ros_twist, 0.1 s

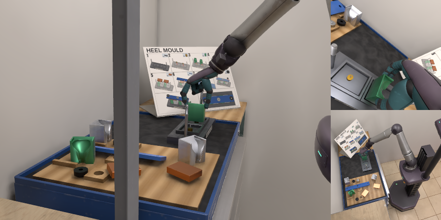R 512 -308 101, 0 0 -100, 100 2 0, 52, tips 15 13 124, 24 80 125, 6 80 125, -10 42 56, -22 42 51. Base. Camera 253 762 357, 32 -91 -25, -94 -34 3

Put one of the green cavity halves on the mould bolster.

twist: {linear: {x: 0.000, y: 0.010, z: -0.003}, angular: {x: -0.18, y: 0.00, z: 0.00}}
gripper: {position: 0.037}
thumb: {thumb_x: 0.000, thumb_y: 0.000, thumb_z: 0.000}
index: {index_x: 0.000, index_y: 0.000, index_z: 0.000}
middle: {middle_x: 0.000, middle_y: 0.000, middle_z: 0.000}
ring: {ring_x: 0.000, ring_y: 0.000, ring_z: 0.000}
little: {little_x: 0.000, little_y: 0.000, little_z: 0.000}
cmd_vel: {linear: {x: 0.000, y: 0.000}, angular: {z: 0.00}}
